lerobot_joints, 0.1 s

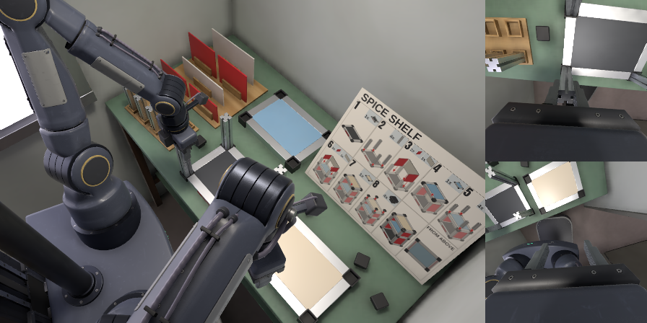R joints -64 -6 -31 103 -20 94 34, 302 -171 1146, 0 0 -100, 0 -100 0, 70. L joints 33 7 34 136 -37 44 45, 291 235 906, 1 0 -100, 28 -96 0, 25. Torso joints 495. Base. Camera 211 -342 1746, 22 49 -85, 92 -40 0
{"right_j1.pos": -64.2, "right_j2.pos": -6.1, "right_j3.pos": -31.1, "right_j4.pos": 103.0, "right_j5.pos": -19.7, "right_j6.pos": 93.6, "right_j7.pos": 34.4, "right_grip.pos": 64, "left_j1.pos": 33.0, "left_j2.pos": 7.4, "left_j3.pos": 34.2, "left_j4.pos": 135.9, "left_j5.pos": -36.5, "left_j6.pos": 44.0, "left_j7.pos": 45.2, "left_grip.pos": 22, "t1.pos": 495.1, "forward.pos": 0.0, "left.pos": 0.0, "turn_left.pos": 0.0}

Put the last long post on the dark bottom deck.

{"right_j1.pos": -64.2, "right_j2.pos": -6.0, "right_j3.pos": -31.1, "right_j4.pos": 103.0, "right_j5.pos": -19.7, "right_j6.pos": 93.6, "right_j7.pos": 34.3, "right_grip.pos": 64, "left_j1.pos": 32.9, "left_j2.pos": 8.6, "left_j3.pos": 33.9, "left_j4.pos": 135.7, "left_j5.pos": -37.1, "left_j6.pos": 43.9, "left_j7.pos": 45.7, "left_grip.pos": 36, "t1.pos": 495.0, "forward.pos": 0.1, "left.pos": 0.2, "turn_left.pos": 0.0}
